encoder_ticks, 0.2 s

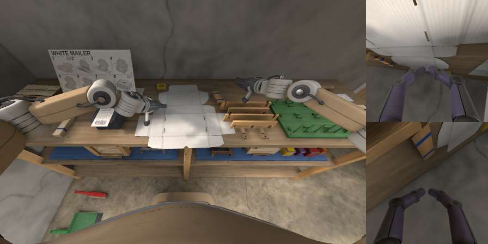R joints 65 45 -67 80 -25 -23 32, 667 -297 137, 84 22 -49, 13 80 58, 5, tips 0 -12 146, 0 10 146. L joints 72 31 -80 98 -47 -41 35, 546 110 85, 65 -31 -70, 22 95 -21, 6, tips 0 12 146, 0 -11 147. Torso joints 470. Base. Head 0 52. Camera 100 -1 532, 61 0 -79, 0 -100 0
2785,2563,1289,2958,1766,1789,2417,5,0,-12,146,0,10,146,2865,2396,1143,3167,1511,1582,2450,6,0,12,146,0,-11,147,470,0,0,2048,2048,2641

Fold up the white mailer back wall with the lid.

2819,2458,1272,2925,1654,1685,2465,5,0,-11,145,0,11,147,2860,2385,1154,3134,1466,1549,2570,6,0,12,146,0,-11,147,471,0,0,2048,2047,2641
